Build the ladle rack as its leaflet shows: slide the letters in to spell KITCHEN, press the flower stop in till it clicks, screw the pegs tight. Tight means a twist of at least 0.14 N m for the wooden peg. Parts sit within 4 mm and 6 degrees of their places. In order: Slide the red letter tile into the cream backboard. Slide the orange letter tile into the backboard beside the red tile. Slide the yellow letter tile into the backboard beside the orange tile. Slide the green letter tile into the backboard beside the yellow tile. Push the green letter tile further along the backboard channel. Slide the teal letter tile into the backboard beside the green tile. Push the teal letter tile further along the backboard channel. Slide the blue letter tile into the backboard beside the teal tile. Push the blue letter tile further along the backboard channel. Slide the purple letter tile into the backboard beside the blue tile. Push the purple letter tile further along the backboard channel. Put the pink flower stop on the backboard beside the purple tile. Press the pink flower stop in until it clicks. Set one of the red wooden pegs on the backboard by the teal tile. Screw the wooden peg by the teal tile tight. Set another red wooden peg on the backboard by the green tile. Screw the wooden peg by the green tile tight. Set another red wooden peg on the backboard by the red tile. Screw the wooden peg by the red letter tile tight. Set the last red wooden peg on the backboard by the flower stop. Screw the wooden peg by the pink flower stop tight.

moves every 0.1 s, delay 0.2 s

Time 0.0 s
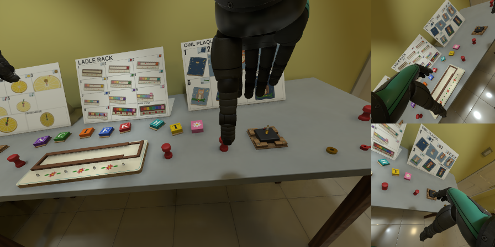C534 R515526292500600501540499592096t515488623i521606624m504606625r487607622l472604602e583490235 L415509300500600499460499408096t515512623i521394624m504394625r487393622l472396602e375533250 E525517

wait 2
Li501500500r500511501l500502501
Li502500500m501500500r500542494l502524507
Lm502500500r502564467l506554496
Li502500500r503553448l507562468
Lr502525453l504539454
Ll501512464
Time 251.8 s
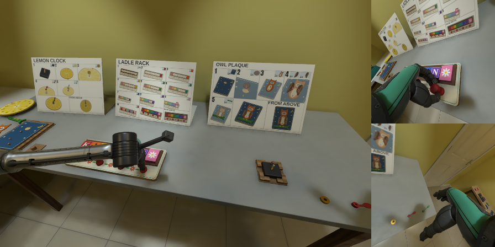C539 R620554292500600500584500554096t515488623i521606624m504606625r487607622l472604602e628532202 L461608325501600503544502410022t515472624i524435625m506435624r490460565l479460558e390549275 E511532

Lt502476491i498514496m500512496r500500497l501499498
L500499501500505500500l501499498
L500500501500525501500t502476491i498515496m500512496r500500497l501499498
L500500500500546502500i498514496r500500497l500500498
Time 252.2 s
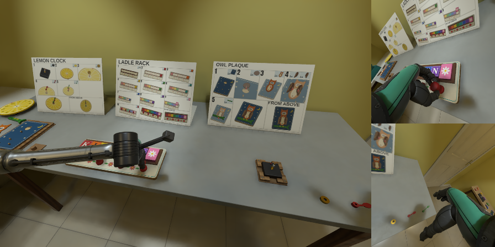C539 R620554292500600500584500554096t515488623i521606624m504606625r487607622l472604602e628532202 L461608325500600503541502409019t516469623i523434625m506436624r490460562l479460555e389549275 E511532

L499500498500556502500
L499501498500556502500r500499497l500500498
L500501498500551502500
L500501498499545501500
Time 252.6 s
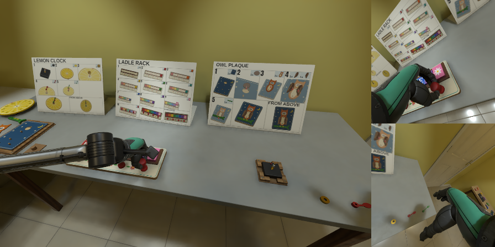C539 R620554292500600500584500554096t515488623i521606624m504606625r487607622l472604602e628532202 L461608325500600503473502404019t516469623i523434625m506436624r490460559l479460553e380542261 E511532

L500501498499542501500r499499499l500499498
L500501499500540501500
L500501499500540501500
L501501499499540501500r500499499
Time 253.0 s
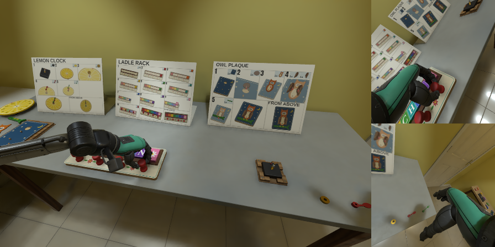C539 R620554292500600500584500554096t515488623i521606624m504606625r487607622l472604602e628532202 L461608325499600503423501436019t516469623i523434625m506436624r490459557l478459551e378539257 E511532

L501501498499544501500
L502501498499548501500e513505527
L502501498499552501500
L502501498499556502500
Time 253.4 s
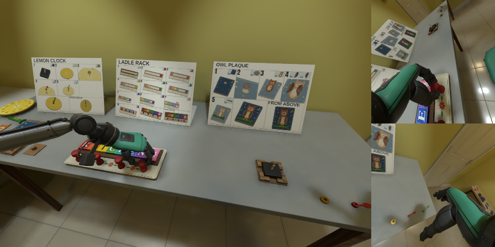C539 R620554292500600500584500554096t515488623i521606624m504606625r487607622l472604602e628532202 L461608325500600504400501492019t515469623i523435625m506437624r490458556l478458551e381541264 E511532

L503501497499559503500
L503501497499559503500t501477491i499512496m500510496r500499500
L502501497499541502500t500489497i499505499m500504499
L501501498500516501500t500499500i500499500m500499500r500501500
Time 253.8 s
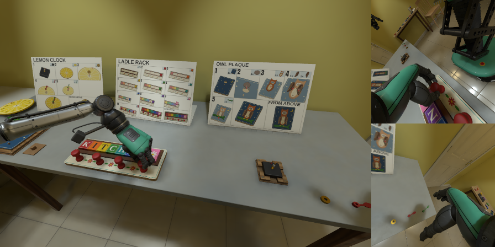C539 R620554292500600500584500554096t515488623i521606624m504606625r487607622l472604602e628532202 L462607324501600503425499566019t516470624i523436625m506437624r490458556l478458551e392545279 E511532

L500501499500486501500t500501500i500498500m500498500r500501500
L499501500500461500500i500498500m500497500e478493476
L498500500500446499500t500501499i500497500m500497500
L497499500500441498500t500502499i500496500m500496500
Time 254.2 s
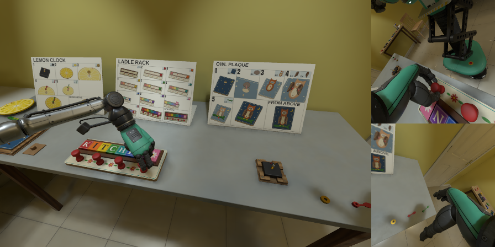C539 R620554292500600500584500554096t515488623i521606624m504606625r487607622l472604602e628532202 L462608324500600503419498559024t515473624i524434625m506435624r490458556l478458551e391545278 E511532

L498499500500444498500t500508500i500491500m500492501r500500503l500501503
L499499501501448498500i500493501r500501504
L499500500501451498500i500497501r500501507l501502506
L499500500501455498500l500501503
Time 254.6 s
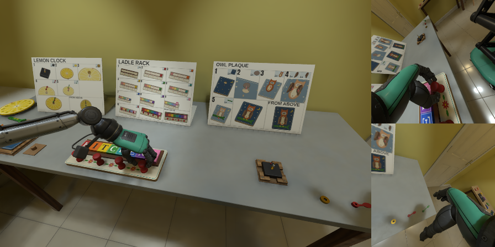C539 R620554292500600500584500554096t515488623i521606624m504606625r487607622l472604602e628532202 L461608325499600503401500485037t515478624i524426625m506428625r490458559l478459553e381541263 E511532

L500499500501458498500i500501500r500501504
L500499500501459498500r500500502l500500502
L501499500501459498500r500500502
L500499501501459498500i500501500r500500502l501501503
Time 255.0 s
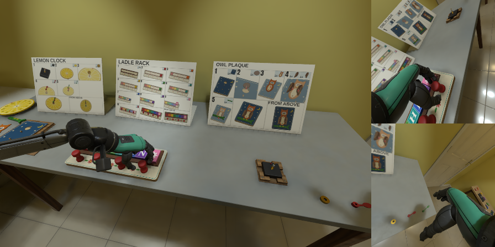C539 R620554292500600500584500554096t515488623i521606624m504606625r487607622l472604602e628532202 L461608324500600502428501431039t515481624i524426626m506426625r490460564l478460556e378539257 E511532

L501499501501454498500
L501499501501447498500t500492499i500505499m500503499r500500499l501500501e514512529
L501499501501443498500t500498501i500503500m501502501r500500501l500500501
L501498501501442499500t500494501i500508500m501507501
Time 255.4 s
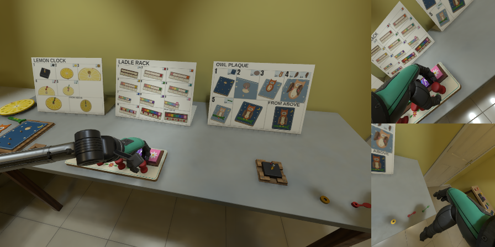C539 R620554292500600500584500554096t515488623i521606624m504606625r487607622l472604602e628532202 L461608324501600502485502401037t515480624i524427625m506427625r490460566l479461559e381542262 E511532

L501499500500456500500t500502501i500510501m500511501r500500501
L501499500500478500500t501493498i500502499m500502498r500500499l500500499
L499500500500493501500t502482495i499504498m499504497r500500497l501500498
Lt503472491i498507496m500506495l501500497
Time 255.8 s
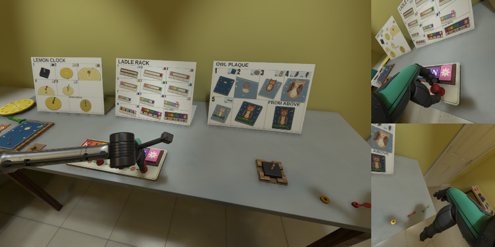C539 R619554292500600500584500554096t515488623i521606624m504606625r487607622l472604602e628532202 L461607325501600503543502410026t515477625i524437626m506436625r490460566l479461560e389548275 E511532

Lt502474491r500500497l501499497
Lt502476492i498515496m500510497r500500497
L500499501500502500500r500500497l501500497
L499499501500519501500t502476492i499516495r500500497l500500498
